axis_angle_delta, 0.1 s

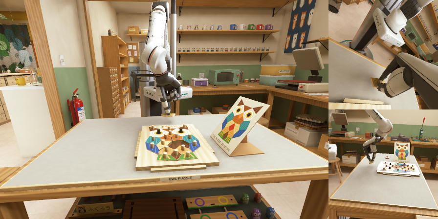R 452 -187 901, 13 14 -98, -74 67 0, 1, tips 21 47 177, 23 77 179, 9 62 93, -14 58 83, -30 58 75. Base. Camera 1107 -564 1119, -85 45 -27, 48 88 -1

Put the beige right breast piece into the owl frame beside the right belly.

position: 3.1 -1.1 1.0; rotation: -0.01 -0.04 1.00 16.5; gripper: 0.0; thumb: 0.1 0.8 -0.2; index: 0.1 -0.7 -0.3; middle: 0.0 0.1 -0.1; ring: -0.1 0.2 -0.1; little: 0.1 0.0 0.0
base: 0.0 0.0 0.0
